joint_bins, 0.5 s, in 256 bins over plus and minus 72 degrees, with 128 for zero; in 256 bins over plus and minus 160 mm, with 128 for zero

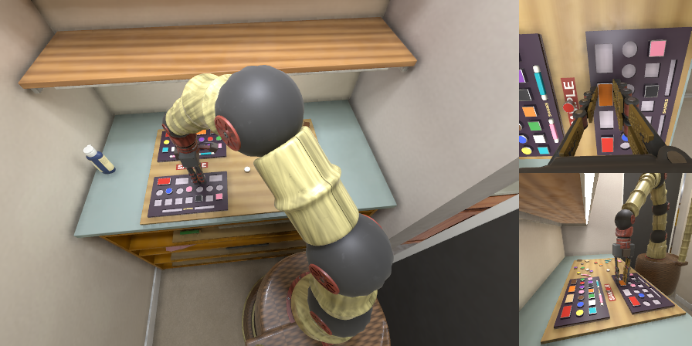R joints -27 16 27 90 0 46 -53, 550 262 46, 1 0 -100, -99 17 -1, 28. Torso joints 148. Camera 44 175 776, 52 -15 -84, -28 -96 0

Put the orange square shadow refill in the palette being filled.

128 128 128 128 128 129 128 83 128
